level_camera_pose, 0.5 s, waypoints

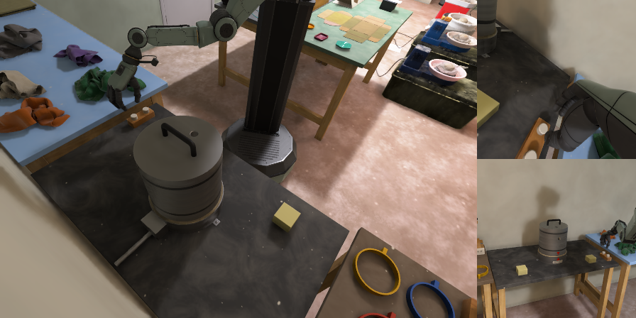R -411 697 845, 1 100 0, -62 1 -78, 46, tips 19 24 149, 27 89 150, 6 89 150, -16 89 145. Base. Camera 816, 6 78 63, 100 -8 0
R397674461501600500438501422046t500500500i500500500m500500500r500500500 B500500500

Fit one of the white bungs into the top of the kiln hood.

R397680461500600500438500422046
